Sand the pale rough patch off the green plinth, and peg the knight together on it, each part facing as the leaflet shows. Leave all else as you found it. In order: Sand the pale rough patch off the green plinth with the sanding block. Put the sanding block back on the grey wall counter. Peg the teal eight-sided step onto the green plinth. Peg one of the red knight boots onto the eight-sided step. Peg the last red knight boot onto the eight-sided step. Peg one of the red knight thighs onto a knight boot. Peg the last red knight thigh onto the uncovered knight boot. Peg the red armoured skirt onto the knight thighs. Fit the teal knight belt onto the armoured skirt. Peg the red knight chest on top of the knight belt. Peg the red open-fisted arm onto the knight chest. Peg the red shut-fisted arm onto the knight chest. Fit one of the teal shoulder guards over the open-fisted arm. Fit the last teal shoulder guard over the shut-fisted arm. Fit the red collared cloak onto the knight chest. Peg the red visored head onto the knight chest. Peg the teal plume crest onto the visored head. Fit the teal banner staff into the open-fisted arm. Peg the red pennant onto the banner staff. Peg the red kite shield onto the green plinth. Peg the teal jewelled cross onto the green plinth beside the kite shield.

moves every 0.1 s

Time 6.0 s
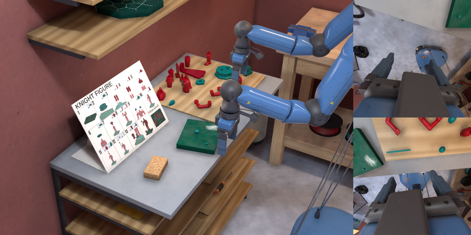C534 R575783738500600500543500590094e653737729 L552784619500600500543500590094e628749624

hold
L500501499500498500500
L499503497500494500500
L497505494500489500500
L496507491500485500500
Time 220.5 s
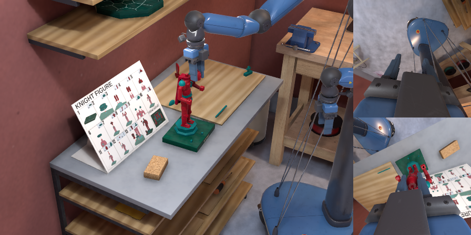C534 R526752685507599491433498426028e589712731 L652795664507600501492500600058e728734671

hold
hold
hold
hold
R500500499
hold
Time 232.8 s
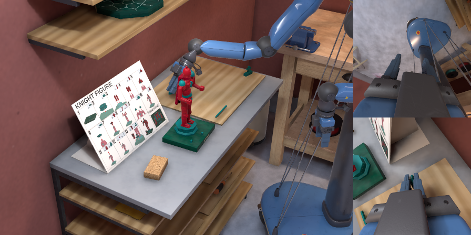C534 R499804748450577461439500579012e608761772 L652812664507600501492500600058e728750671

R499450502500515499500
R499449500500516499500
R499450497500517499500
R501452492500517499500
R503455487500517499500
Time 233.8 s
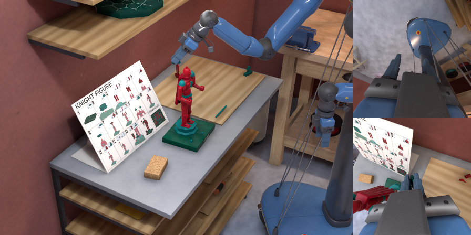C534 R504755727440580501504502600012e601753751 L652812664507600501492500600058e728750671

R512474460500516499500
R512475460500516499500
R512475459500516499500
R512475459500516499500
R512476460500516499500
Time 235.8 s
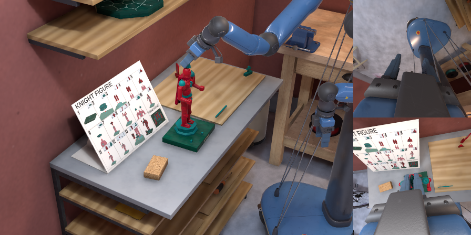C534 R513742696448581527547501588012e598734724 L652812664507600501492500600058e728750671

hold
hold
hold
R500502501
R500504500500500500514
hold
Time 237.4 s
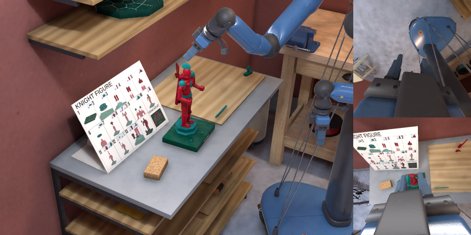C534 R518735701443579523540501592037e599736725 L649810664507600496513503599050e725753661

R518519538502489504509 L488497503497518499496
R521529541503489502500 L486498505496518499500
R522532540504491500505 L485500506497518499497
R523534537504492499500 L483502507498518499500
R525534535504493498503 L481504508498518500497
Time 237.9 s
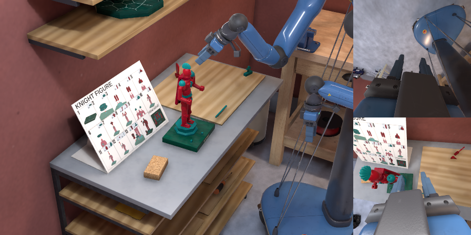C534 R530751722438577517522496598049e614759743 L640810667506599488547508588040e714760650

R527533534505494496500 L479505510497518500500
R528533534504495495504 L478506513497518499496
R529534533503495495500 L476507516498518499500
R531534532504495495503 L474507518499518500497
R534532531503496494500 L473507520499518499500
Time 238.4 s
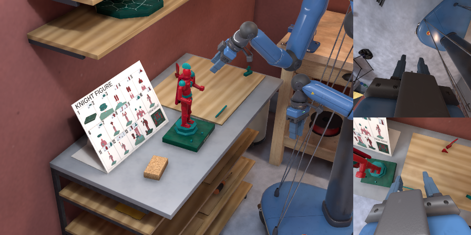C534 R547770740443581516511488599056e634771759 L627814676502598482574511566033e698768648

R536531530502496492500 L472507521498518499497
R537531528503496492500 L471507523498518499500
R538530527503497492504 L470507525498518499497
R541529525502497492500 L468506527499519499500
R543528524501497491500 L467505529499518499500
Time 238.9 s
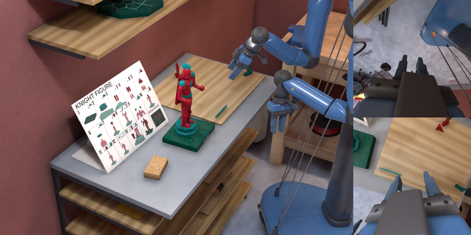C534 R569787756455588516501483599060e657775772 L610818689497598479593510535027e678774656

R544526522500498490500 L467503530499518499500
R546525521499498490500 L467502531499518499500
R548524519499498490500 L465501532498518499500
R550522516500498490500 L464499533498518498500
R551519514499498489500 L463496533499518498500
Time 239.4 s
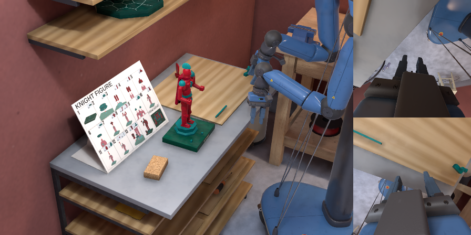C534 R596800766472595513494485599060e682771780 L590819707493597477600507500027e658775670

R552518512498499489500 L463494533499518498500
R554516509497500489500 L463492533499518498500
R556514507496501488500 L462490533498518498500
R556512506496501488500 L462487532498518498500
R554511504496501488500 L462486531499518499500
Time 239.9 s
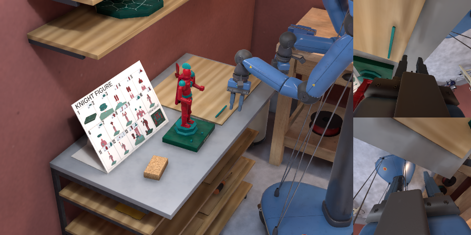C534 R626808771494600506492493599060e706760783 L569813726489597477594502466027e638768687

R549509503496501489500 L466488527499516499500
R541507502497500491500 L472492522499513499500
R530505501498500494500 L481498513499508499500
R519504501498500496500 L489504506500504500500
R509502501
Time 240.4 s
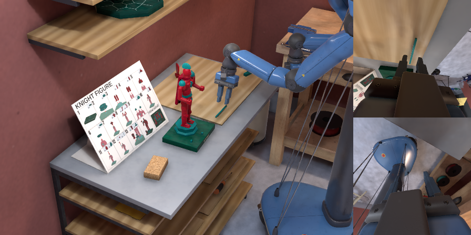C534 R644812772507600501492500600060e719750779 L558812734487596477586500450027e627760697

R503500500 L499501500500501500500
hold
hold
hold
hold
L500500500
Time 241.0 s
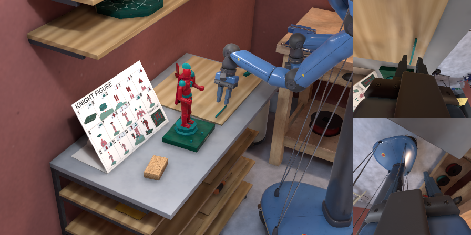C534 R644812772507600501492500600060e720750778 L558812735487596477586500449027e627760697

hold
hold
L500507499
L499515497501499500500
L499519495
L498518495
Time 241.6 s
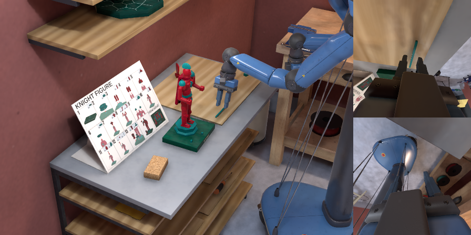C534 R644812772507600501492500600060e720750778 L557817733487597478587500450027e627760696

L498516496
L499511497
L500505499
hold
hold
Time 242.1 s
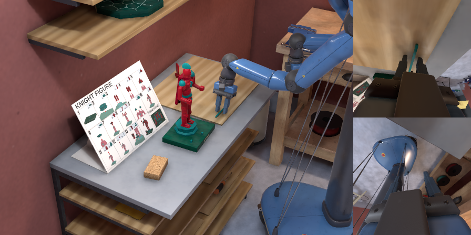C534 R644812772507600501492499600060e720750778 L557823732487597478587500450027e627760696

L500500500500500500473
hold
hold
hold
hold
hold
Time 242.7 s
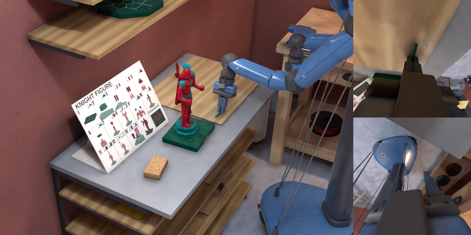C534 R644812772507600501492499600060e720750778 L557823732487597478587500450005e627760696

hold
hold
L500489500
L499478499501500500500
L497474493506496502500
L495475486511491503500
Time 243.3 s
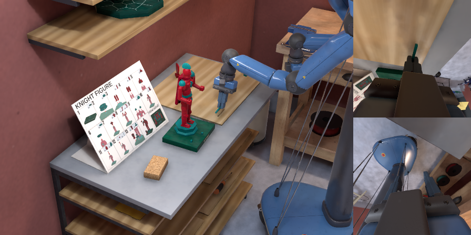C534 R644812772507600501492500600060e720750778 L556815731486597481588503452005e628762694

L493477482514489504500
L493479481514489504500
L493479482514489504500
L492479483515489504500
L492479483515489504500
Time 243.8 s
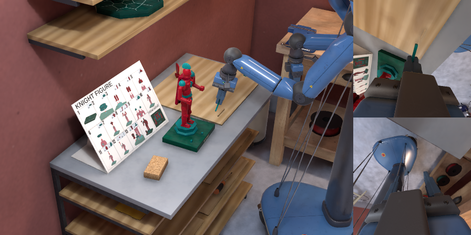C534 R644812771507600501492500600060e720750778 L552803721480598506595521475005e632767682

L492479482514489504500
L492479482514489504500
L491479482515489504500
L492478482515489504500
L491478482514489504500
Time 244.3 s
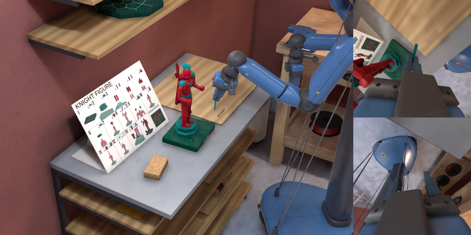C534 R644812771507600501492500600060e720750778 L547790711469591528595531503005e635769674

L492478481514489503500
L491478481515489504500
L491478482515489504500
L492478481514489504500
L492477481514489504500
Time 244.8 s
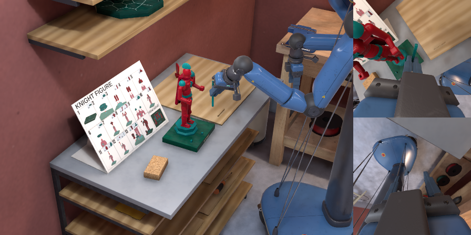C534 R644812772507600501492500600060e720750778 L543778700455578543589533533005e638771668

L491477481514489504500
L491477481514489504500
L491477481515489504500
L490478481515489505500
L489478481514489505500
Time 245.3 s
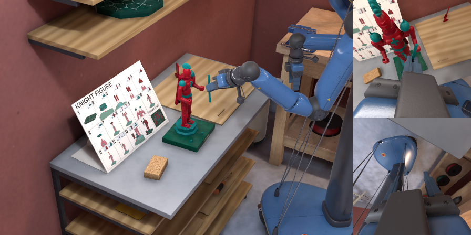C534 R644812772507600501492500600060e720750778 L537765690439560552576526559005e641772663

L488479481514489504500
L487480482515489504500
L486482484515489504500
L484484485514489504500
L479488488514489504500
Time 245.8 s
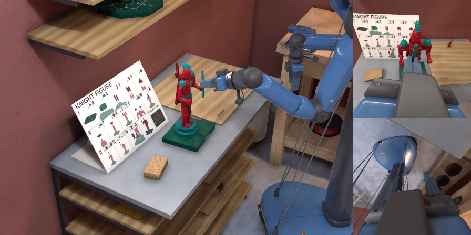C534 R644812772507600501492499600060e720750778 L530754680424540552560512579005e642772661

L475492492514489504500
L476496495513490504500
L479501497511492504500
L486507498507495502500
L493510499503497501500
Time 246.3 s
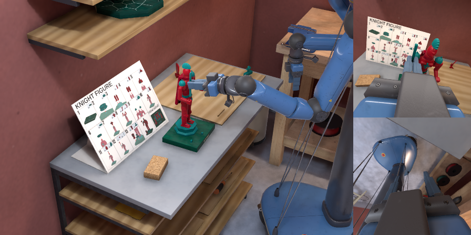C534 R644812772507600501492499600060e720750778 L518754677415525546546496589005e640771661

L498507500
hold
hold
L501502500499501499500
L501504499
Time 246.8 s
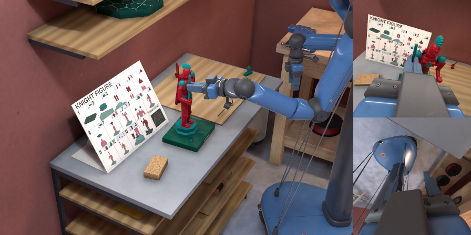C534 R644812772507600501492499600060e720750778 L517756677414525545546496589005e641772661

L500504499500501499500
L500504500
L500504500
L501504500
hold
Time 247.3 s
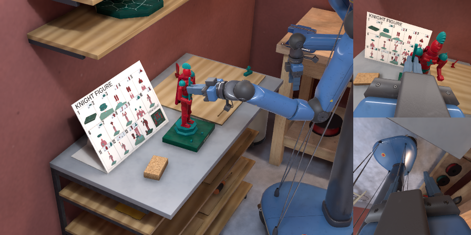C534 R644812772507600501492499600060e720750778 L518759677415525546546496588005e642772661

hold
hold
L500504500
L500508501500500500513
L500506501
hold
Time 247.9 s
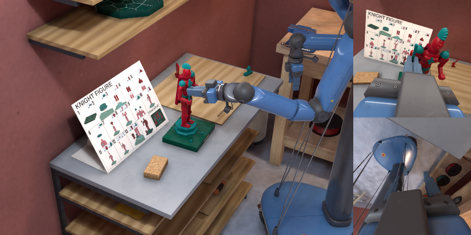C534 R644812772507600501492499600060e720750778 L518761677415525546546496588007e642772661

hold
R498500500500501500497 L502499499
R490500501501503501500 L509497495
R479499503502506503500 L519497491500500499503
R466499504503510505500 L533505492499500494500
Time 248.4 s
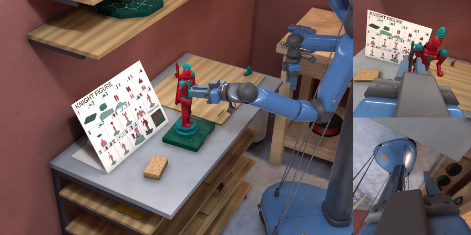C534 R639812772505600502497498600059e716753777 L522760675415526546546495589021e646773661

R455500505504513506488 L544515494498500488504
R451502507503515505500 L549520496497500485500
R451504508503516504496 L551523497497500484504
R452504507503517504500 L552523497497499483500
R453504507502518503496 L552523497497498483504
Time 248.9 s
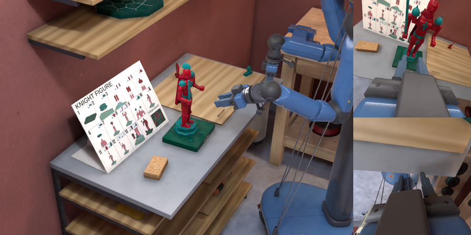C534 R613813776497600508526493596043e693767774 L549771672425550543543488589029e663775664

R454504509501518503500 L553523497497498483500
R454503510501517503497 L553523497497498482504
R455502510502517502500 L553523496496497482500
R455500510501518501497 L553523496496496483504
R455499512501518501500 L553522496496496483500
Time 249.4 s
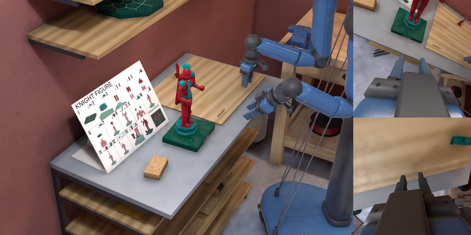C534 R587815781497599512558492581033e667775772 L578783670443574535533481593041e682774670

R456498513501517501500 L554522496496496483504
R458496514501517501500 L554522496495495483500
R459494515501518501500 L554522496495495483503
R460491516500518500500 L554522496495494483500
R460489517500517500500 L554522495494494483504
